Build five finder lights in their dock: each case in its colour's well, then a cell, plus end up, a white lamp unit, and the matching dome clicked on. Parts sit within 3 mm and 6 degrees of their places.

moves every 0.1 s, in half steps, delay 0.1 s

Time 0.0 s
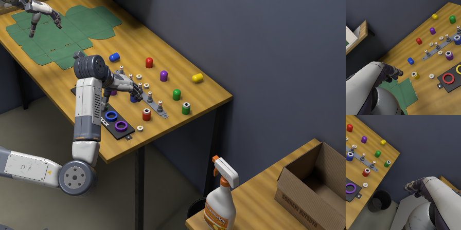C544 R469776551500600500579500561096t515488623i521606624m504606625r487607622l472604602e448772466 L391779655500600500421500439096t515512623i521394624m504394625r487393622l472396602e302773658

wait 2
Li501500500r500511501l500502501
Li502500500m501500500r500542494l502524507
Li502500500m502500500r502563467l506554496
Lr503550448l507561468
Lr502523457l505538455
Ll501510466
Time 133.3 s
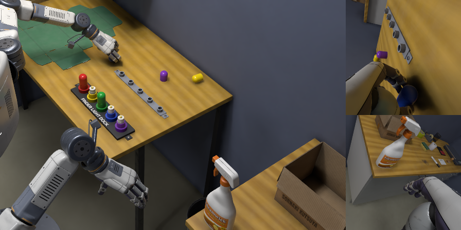C544 R479776457500600500599500487096t515488623i521606624m504606625r487607622l472604602e403772412 L451845705539584537432500573027t514475624i523433625m506433625r490460558l479460552e350768677

L510468425475502527500
L510472417474502531500r500499499l500499499
L509474414474502531500
L509474414472502531500
L508474416472500531500r500498499l500499500
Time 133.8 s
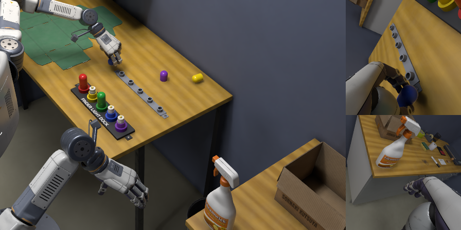C544 R479776457500600500599500487096t515488623i521606624m504606625r487607622l472604602e403772412 L452838685519596519433498574027t514475624i524433625m506433625r490459557l478459551e357760679

L511476415472502532500
L511478415473502533500
L512476413472502531500
L510476412472500531500
L509476414472500531500
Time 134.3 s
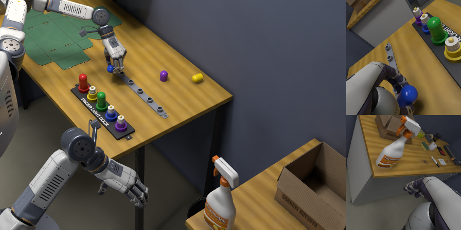C544 R479776457500600500599500487096t515488623i521606624m504606625r487607622l472604602e403772412 L453833666495600499434498575027t514475624i524433625m506433625r490457556l478458551e365760680

L509478414472502532500
L511480415472502532500
L512480413472502531500
L509480414474502531500
L509480414474502531500
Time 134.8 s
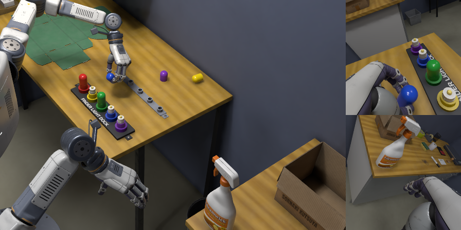C544 R479776457500600500599500487096t515488623i521606624m504606625r487607622l472604602e403772412 L455827642467591475436498576027t514475624i524433625m506433625r490457556l478458551e380765680

L510480412472502532500
L510482412472500531500
L509486414472500531500
L507496413474502531500
L508512418475502529500
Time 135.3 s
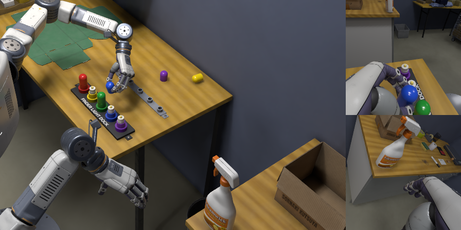C544 R479776457500600500599500487096t515488623i521606624m504606625r487607622l472604602e403772412 L456822620445572457437499578027t514475624i524433625m506433625r490457556l478458551e393771677

L506528434479500524500
L504540459486500514500
L502538482494500506500
hold
hold
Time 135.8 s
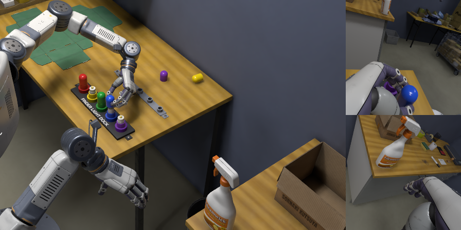C544 R479776457500600500599500487096t515488623i521606624m504606625r487607622l472604602e403772412 L457828609436557449438499578027t514475624i524433625m506433625r490457556l478458551e401776675

hold
L500502500502500501500
L502506501503500503500
L502512501
L502516501
L500522500
